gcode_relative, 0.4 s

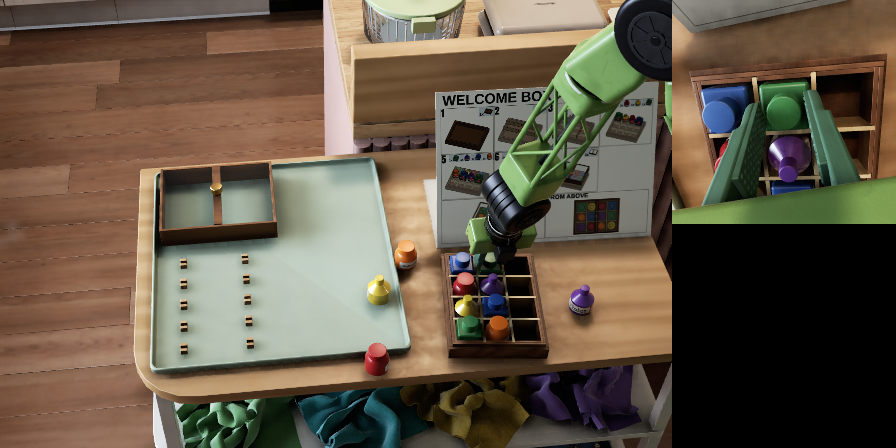R 684 -124 48, 18 -21 -96, -74 -67 0, 34. Base. Camera 253 1066 1436, 38 -58 -72, -84 -54 0

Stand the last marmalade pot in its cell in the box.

G91 G1 X-0.5 Y0.0 Z3.5 A1.2 B1.2 C0.1 S34.1
